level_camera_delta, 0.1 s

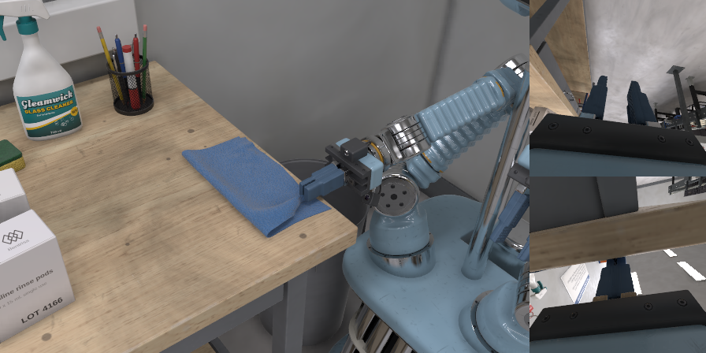R 76 605 730, -81 6 -58, 58 0 -81, 2. L 332 539 543, -41 86 -30, 58 0 -81, 32. Camera 1529, 0 62 78, 100 -1 0

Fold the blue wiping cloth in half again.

R501499500500500499498
